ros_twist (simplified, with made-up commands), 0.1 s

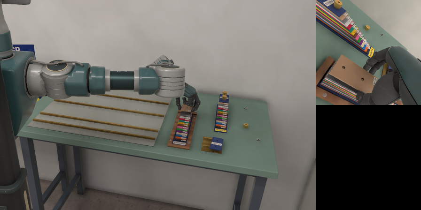R 402 -603 76, 0 -8 -100, -19 -98 7, 43, tips 15 17 124, 24 75 126, 6 74 125, -10 40 64, -21 39 58. Base. Camera -862 -474 768, 88 0 -48, 2 -100 4

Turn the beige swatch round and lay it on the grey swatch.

twist: {linear: {x: 0.000, y: 0.000, z: 0.000}, angular: {x: 0.00, y: 0.00, z: 0.00}}
gripper: {position: 0.039}
thumb: {thumb_x: 0.000, thumb_y: 0.000, thumb_z: 0.000}
index: {index_x: 0.000, index_y: 0.000, index_z: 0.000}
middle: {middle_x: 0.000, middle_y: 0.000, middle_z: 0.000}
ring: {ring_x: 0.000, ring_y: 0.000, ring_z: 0.000}
little: {little_x: 0.000, little_y: 0.000, little_z: 0.000}
cmd_vel: {linear: {x: 0.000, y: 0.000}, angular: {z: 0.00}}
